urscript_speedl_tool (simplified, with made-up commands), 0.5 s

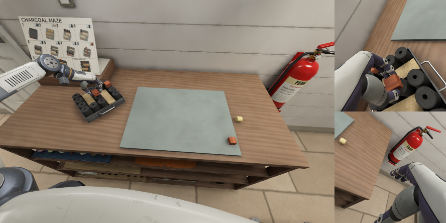R 569 338 121, 0 100 0, 21 0 98, 96, tips 15 -12 123, 21 106 124, 4 106 125, -13 107 122, -28 104 102. L -383 491 517, 0 100 0, -74 0 -68, 25, tips 15 -25 124, 24 -65 125, 7 -65 125, -10 -43 55, -22 -42 50. Base. Head 12 52. Camera 600, 0 79 61, 100 0 0

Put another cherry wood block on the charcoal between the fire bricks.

right: speedl(in_tool([0.000, 0.000, 0.000, 0.00, 0.00, 0.00]), a=5)
right: rq_move(0)
right: set_thumb([0.000, 0.000, 0.000])
right: set_index([0.000, 0.000, 0.000])
right: set_middle([0.000, 0.000, 0.000])
right: set_ring([0.000, 0.000, 0.000])
right: set_little([0.000, 0.000, 0.000])
left: speedl(in_tool([-0.001, 0.000, 0.034, 0.00, 0.00, 0.02]), a=5)
left: rq_move(228)
left: set_thumb([0.000, 0.000, 0.000])
left: set_index([0.000, 0.000, 0.000])
left: set_middle([0.000, 0.000, 0.000])
left: set_ring([0.000, 0.000, 0.000])
left: set_little([0.000, 0.000, 0.000])
set_base([0.000, 0.000, 0.000])
set_head([0.00, 0.00])
